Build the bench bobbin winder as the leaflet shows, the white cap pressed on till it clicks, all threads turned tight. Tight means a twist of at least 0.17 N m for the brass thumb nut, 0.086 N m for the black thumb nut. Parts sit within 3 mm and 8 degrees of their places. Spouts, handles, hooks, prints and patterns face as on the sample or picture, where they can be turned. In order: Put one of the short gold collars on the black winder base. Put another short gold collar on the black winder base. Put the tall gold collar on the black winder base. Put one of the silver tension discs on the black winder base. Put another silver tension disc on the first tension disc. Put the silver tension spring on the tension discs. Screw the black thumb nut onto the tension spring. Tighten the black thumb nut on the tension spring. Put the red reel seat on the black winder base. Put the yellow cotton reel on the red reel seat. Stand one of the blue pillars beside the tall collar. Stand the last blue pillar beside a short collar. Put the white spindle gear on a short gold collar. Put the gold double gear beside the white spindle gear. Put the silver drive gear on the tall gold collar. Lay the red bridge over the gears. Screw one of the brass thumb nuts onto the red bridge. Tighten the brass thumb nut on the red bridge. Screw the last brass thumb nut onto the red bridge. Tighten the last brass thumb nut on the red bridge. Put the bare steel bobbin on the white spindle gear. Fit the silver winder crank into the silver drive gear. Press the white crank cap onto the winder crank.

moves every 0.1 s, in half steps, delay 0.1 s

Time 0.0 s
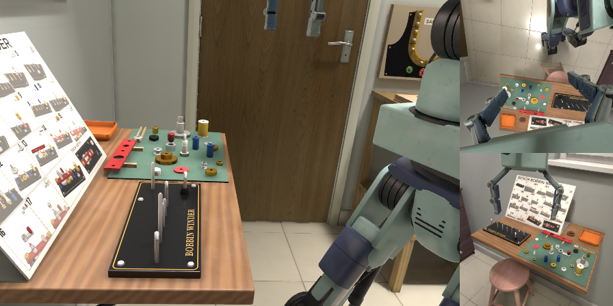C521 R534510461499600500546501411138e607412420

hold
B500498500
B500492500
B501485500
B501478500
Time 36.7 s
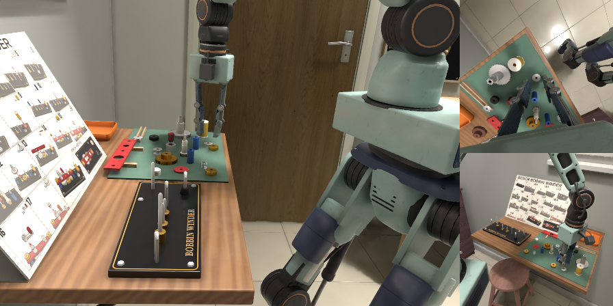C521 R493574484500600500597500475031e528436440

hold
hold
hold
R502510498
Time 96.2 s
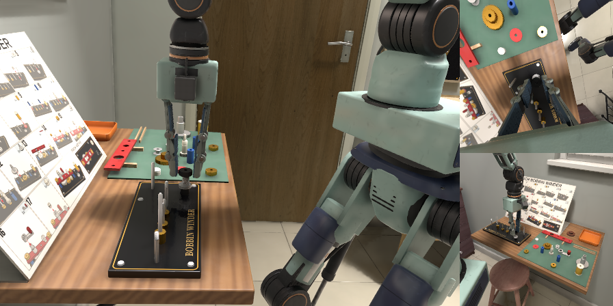C521 R485568409500600500600500509028e541429411

R500500500498394500500
R500500500500394500500
R500500500500394500500
R500500500500396500500
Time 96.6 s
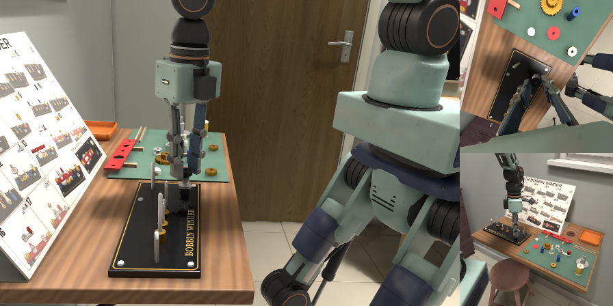C521 R485568409499600500563500578028e539428418

R500500500500404500500
R500500500500440500500e492502530
R500500500
hold
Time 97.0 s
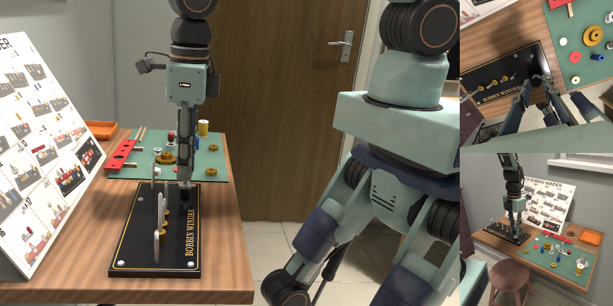C521 R485568409499600500502500600028e537428425

hold
R500500500500544498491
R500500500500588498500
R502500498500606500500
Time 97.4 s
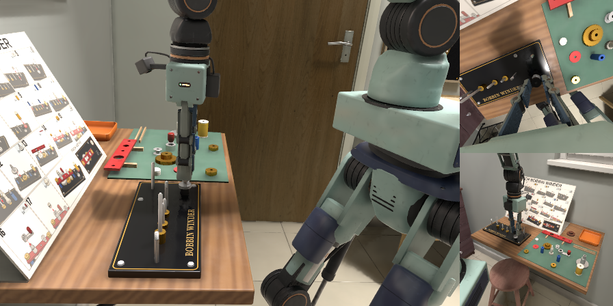C521 R485568409500600500514500599028e537428425

R502500500500606502500
R502500500500606500500
R500500500500606500495e508504460
R502500500502604500500
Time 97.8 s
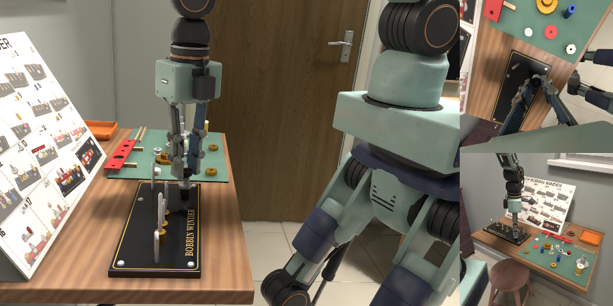C521 R485568409499600499581501559024e539428419

R502500500502606500500
R502500500500606500500
R502500500500604498500
R502500500500606498500
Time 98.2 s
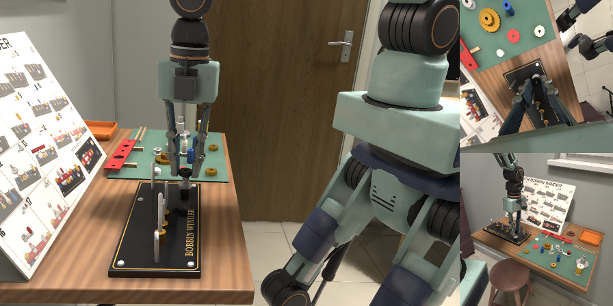C521 R485568408499600500599501483024e541429411

R502500500502604500500
R502500500502604500500e508512458
R502500500500606500500
R502500500500606500500
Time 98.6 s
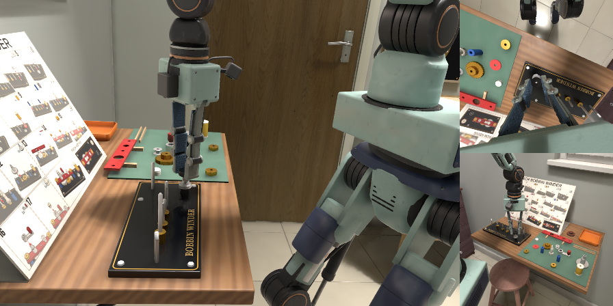C521 R485568408500600500557500418024e543431403

R500500500500604500500
R500500500500604498500e508518458
R500500500500606500500
R500500500502606500500
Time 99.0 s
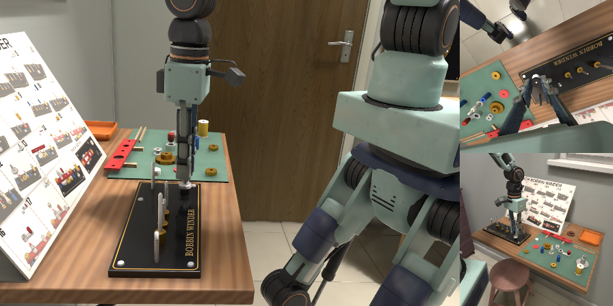C521 R485568409500600499480499402024e544434395

R500500500502604500500
R500500500502604500500
R500500500500604500500
R500500500500606500500e508528458
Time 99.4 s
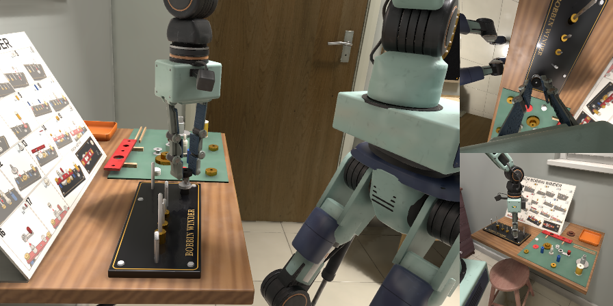C521 R485568409500600500416500446024e546438387

R500500500502604500500
R500500500502604500500
R500500500500606500500
R500500500500604500500e509532464
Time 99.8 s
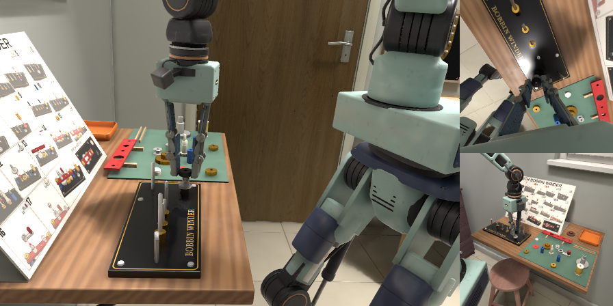C521 R485568409500600500403500523024e548444378

R500500500502606500500
R500500500502606500500
R500500500502606500500
R500500500502606502500e508534468
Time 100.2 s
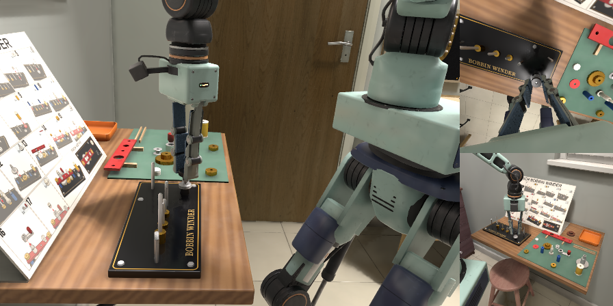C521 R486568409500600500448500585024e550451371

R500500500502604502500
R500500500500606500500e505534475
R500500500500600500500
R500502500502562500500
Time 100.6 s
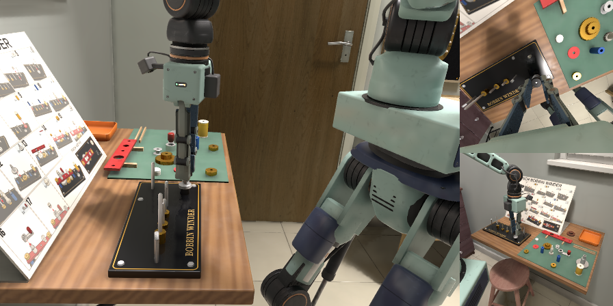C521 R486568409500600500525500597025e551458365

hold
hold
R500500500500498500500
hold
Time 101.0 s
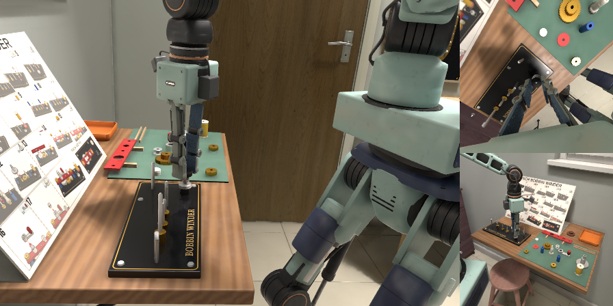C521 R486568409500600500550500586023e552460363

hold
hold
hold
R500500500500458500510
R500500500498416500505
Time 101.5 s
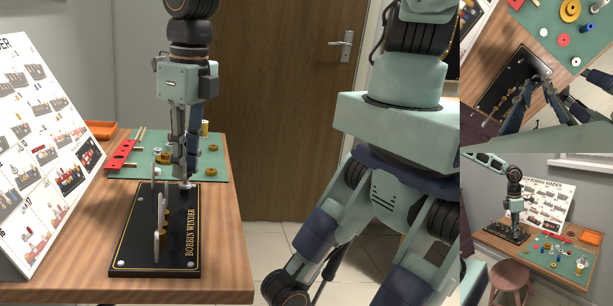C521 R486568409500600501546499589024e552460363

R500500502498400500500e493470524
R500500502500398500500
R500500498500400500500
R498500500500400500500
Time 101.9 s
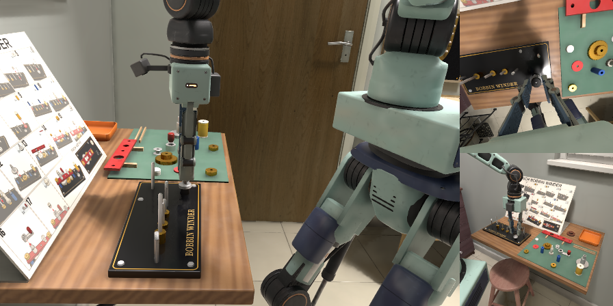C521 R486568409500600500473500596029e550454368

R498500500500400500500e495474525
R500500500500400500500
R502500498500398500500
R500498500500400500500
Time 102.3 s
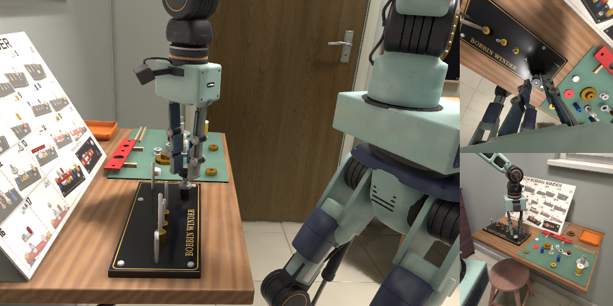C521 R485568408500600500414500551029e549447374

R500498500500398500500e494474532
R500500500500400500500
R500502500500400500500
R500500500498400500500
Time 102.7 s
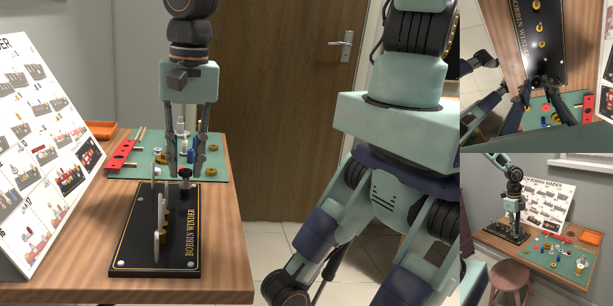C521 R485568408500600500403500476029e548441382

R500498500500400500500e493478534
R500500500500400500500
R500500498500400500500
R500500500500400500500
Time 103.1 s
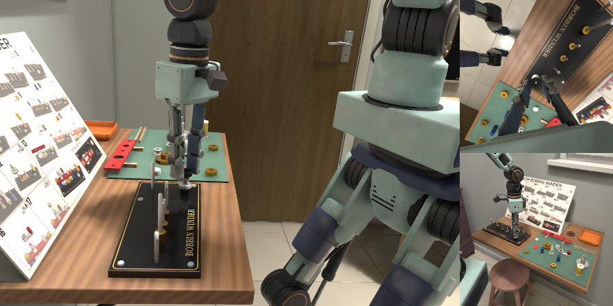C521 R485568408499600500446500416029e546436390

R502500502500398500500
R500500500500398500500e494488532
R500500500500400498500
R500500500500402500500
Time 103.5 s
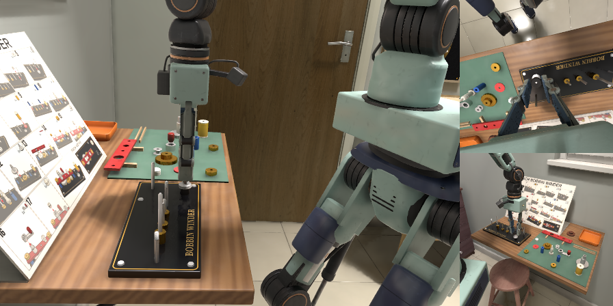C521 R485568408499600500520500402029e544433398

R500500500500402500500
R502498500500406500500
R500500500500442500500
R500500500500480500500
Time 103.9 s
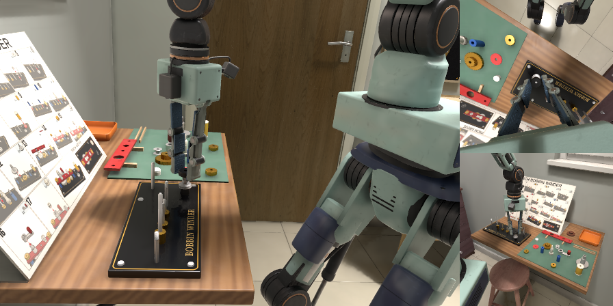C521 R485568408499600500579500438029e542430405

hold
R500500500
R500500502500508500490
R500500502500546500500
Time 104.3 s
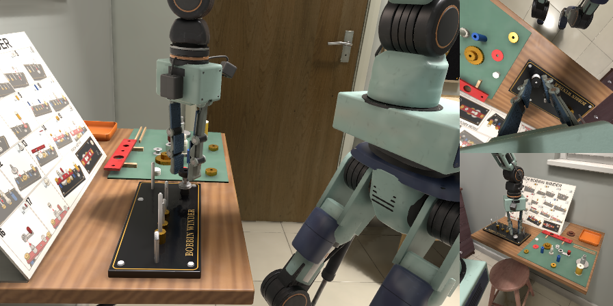C521 R485568408499600500580500440029e542430406

R500500500500586498500e505510466
R500500500500604500500
R500500500500496500500
hold
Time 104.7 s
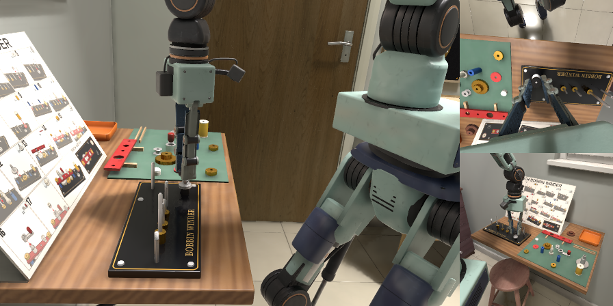C521 R485568409500600500540500408025e543432401

hold
hold
hold
R500500500500510500490
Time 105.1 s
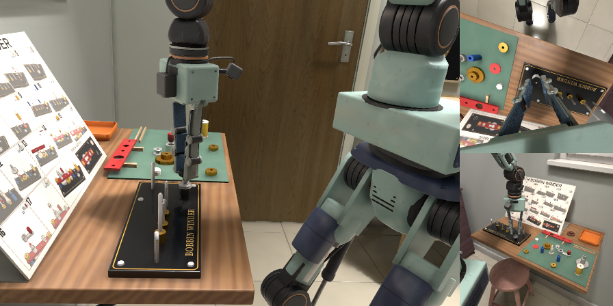C521 R485568409500600500559500419024e542431404

R500500500500522500500
R500500500500526500500
R500500500500524500500
R500500500500516500500
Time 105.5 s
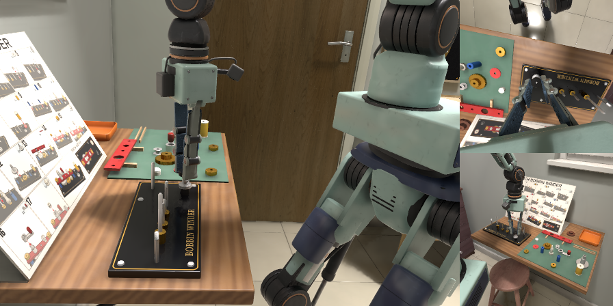C521 R485568409500600499547500412023e543431402

hold
hold
R500500500500502500510
R500500500500502500505
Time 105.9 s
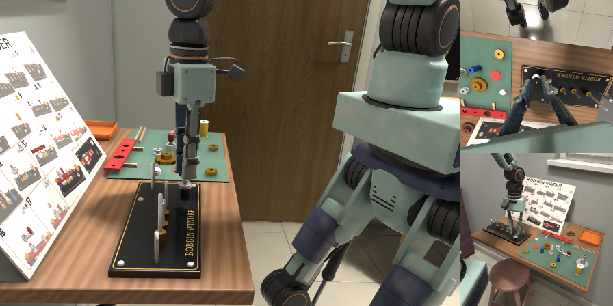C521 R485568409500600499543500410023e543431402

hold
hold
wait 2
R500488500500498500511
R500478502500494500500
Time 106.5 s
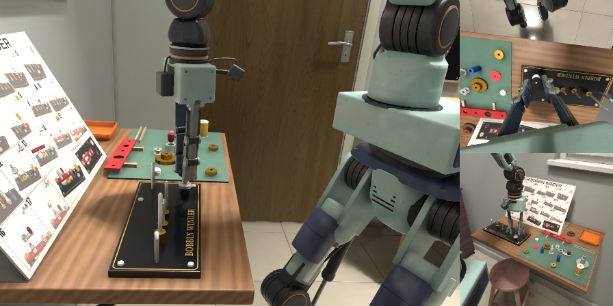C521 R485568409500600500542500409029e543431402

R499470506500482500500
R498470513500470500500
R496476521500464500500
R496484529500464500500
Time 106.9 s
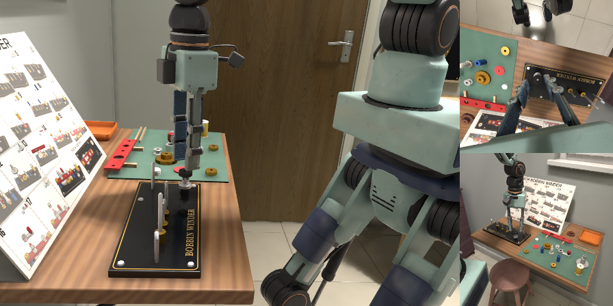C521 R485562410500600500554500416040e546428405

R495490534500464500500
R495494536500464500500
R495498536500464500500
R495500536500466500500
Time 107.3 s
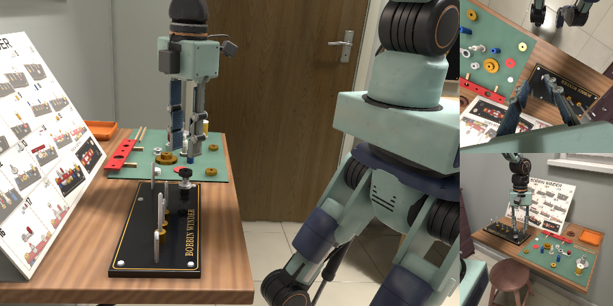C521 R484559417500600500575500434040e545426411

R495502536500466500500
R493504536500464500500
R493506536500464500500
R495508536500464500500e489504516
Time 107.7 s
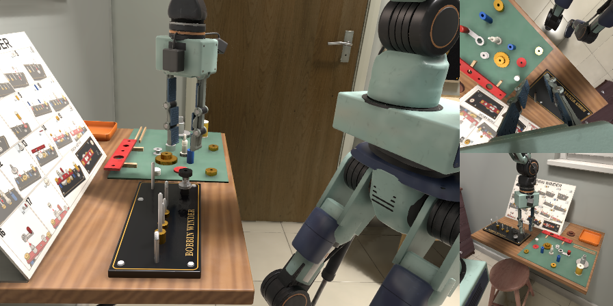C521 R483560425500600499590500456040e543426417

R496512533500464502500
R496516531500466502500
R496520529500466500500
R495524525500464500500
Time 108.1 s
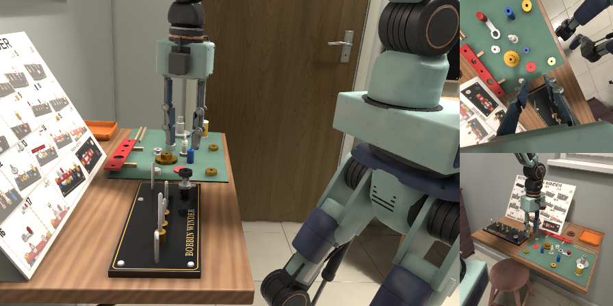C521 R482562432499600500598500482040e540427421

R496528521500464500500
R497530517500466500500
R498532513500466502500
R500534508500466502500
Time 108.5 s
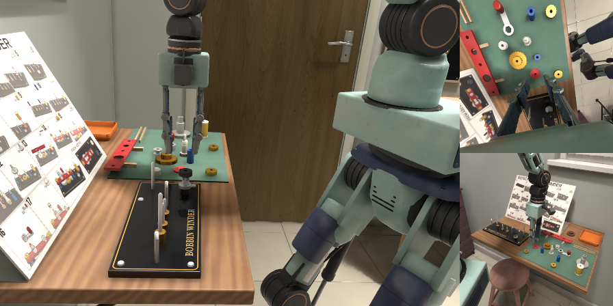C521 R481568437500600499600500509040e535430426

R499528504500472500500
R498520502500478500500
R500510500
hold
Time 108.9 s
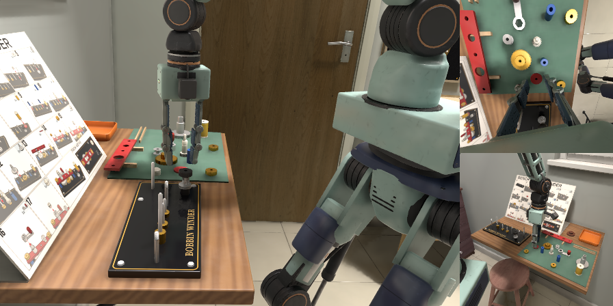C521 R480575439500600500595501531040e531433429

hold
R498500500500500500500
R498502500
R500512500
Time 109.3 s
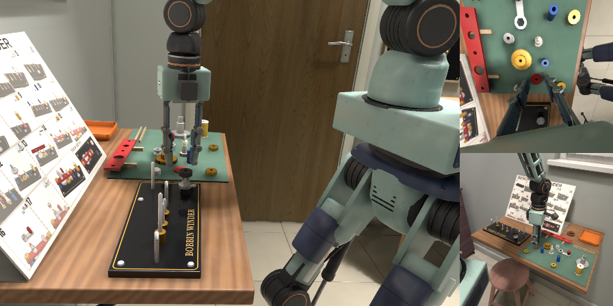C521 R480575439499600499595501532040e531433429

R500522500
R500522500
R498514500
R500506500
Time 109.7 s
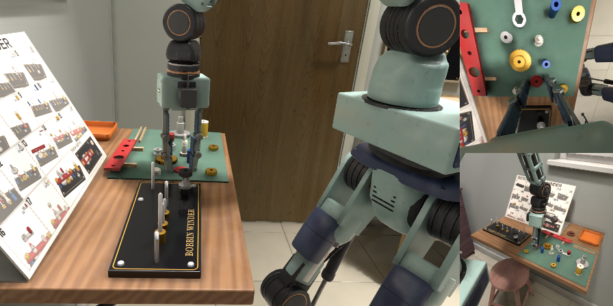C521 R480579439500600499595501532040e529435430

hold
hold
R500504500502500500490
R500504500500500500490
R500504500500500500490
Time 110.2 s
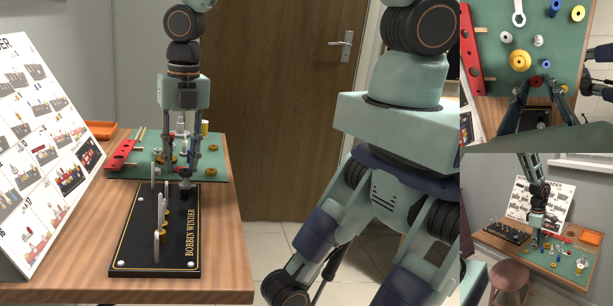C521 R480579439499600500595500532039e528436429

hold
hold
hold
R500504502500500500490
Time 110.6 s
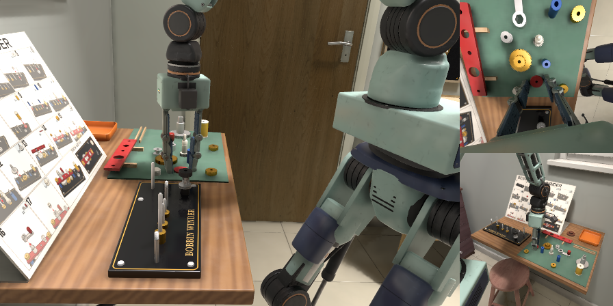C521 R480579438499600500595501532035e528436429

hold
hold
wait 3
R500490500
R500472498500498500500
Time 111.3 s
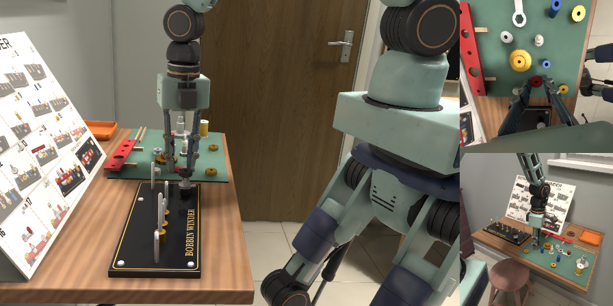C521 R480579439499600500595501532030e528436429

R496442493500492500500
R492422481500488500500
R483420458500488500500e544468475
R477430435500486498500
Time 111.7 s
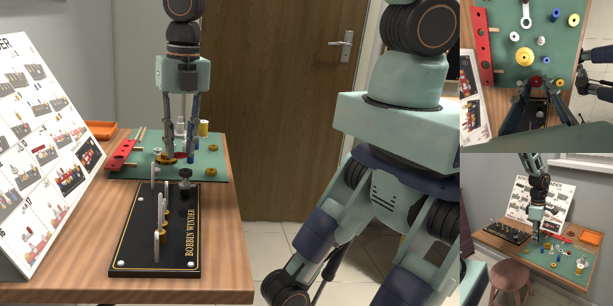C521 R480568437499600500593501537030e536430429

R469454416502486498500
R466480411500486500500
R470508420500488500500
R476524442500490500500
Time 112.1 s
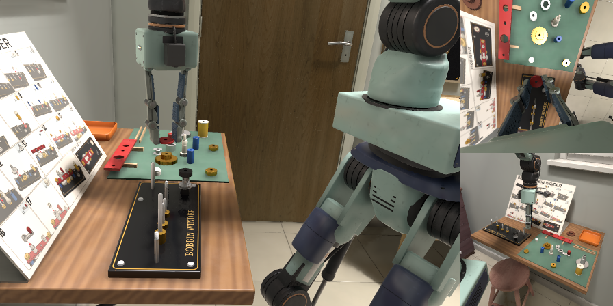C521 R474557420500600500589500546030e539428421

R487528466498494500500
R495522487
R500512498
hold
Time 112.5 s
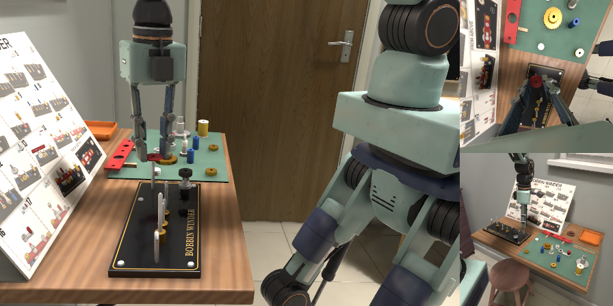C521 R470562411500600500586500551030e535432417

R500500500500498500500
hold
hold
hold
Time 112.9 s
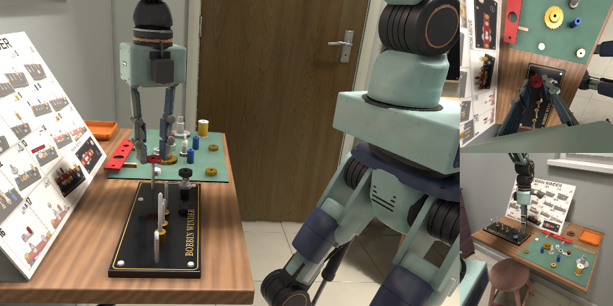C521 R470562411500600500586500551030e534432418

hold
R500502500
R500506500
R500510500
R500510500
R500510500
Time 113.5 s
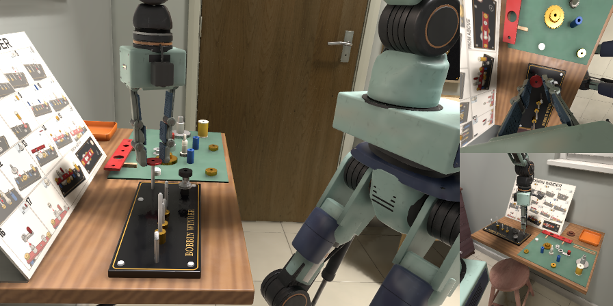C521 R470564411500600500586500551030e534433418

R500510500
R500508500
R500504500
R500502500
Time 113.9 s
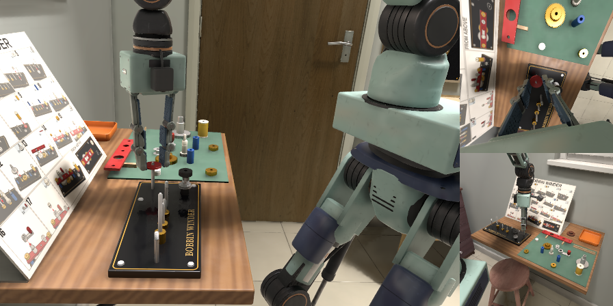C521 R470566411500600500586500551030e533434417

hold
hold
R500508500
R500516500
R500524500
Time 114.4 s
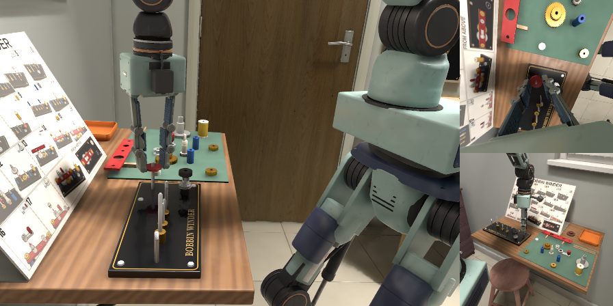C521 R470567411500600500586500551030e532434417

R500528500
R500530500
R498530500
R500526500
